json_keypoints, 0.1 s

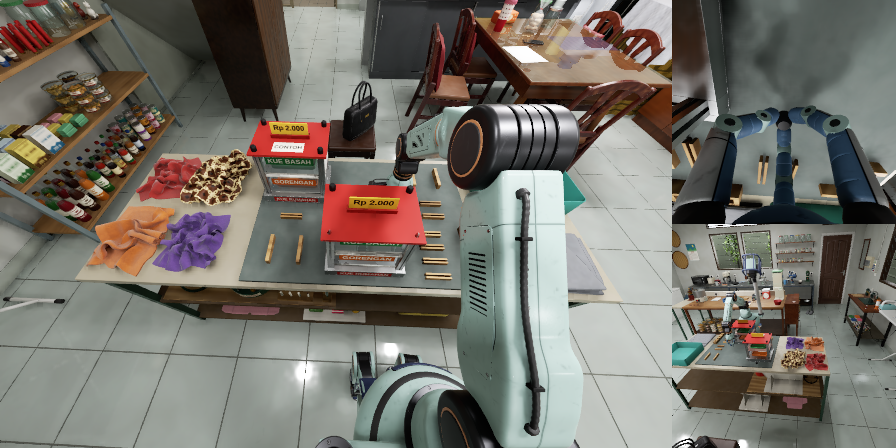R 563 34 860, 0 1 -100, 94 -34 0, 14, tips 0 -15 146, 13 7 146, -14 8 146. Base. Camera 43 213 1507, 55 3 -84, 5 -100 0
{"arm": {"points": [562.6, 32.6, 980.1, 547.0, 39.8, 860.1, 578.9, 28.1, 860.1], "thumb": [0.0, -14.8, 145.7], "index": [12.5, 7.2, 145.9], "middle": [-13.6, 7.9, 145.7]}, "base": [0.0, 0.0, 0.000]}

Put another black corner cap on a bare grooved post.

{"arm": {"points": [563.0, 33.2, 1027.3, 553.8, 38.0, 907.4, 572.5, 31.1, 907.3], "thumb": [0.0, -9.8, 143.6], "index": [5.9, 3.2, 142.4], "middle": [-7.6, 4.1, 142.6]}, "base": [0.2, 0.1, 0.000]}
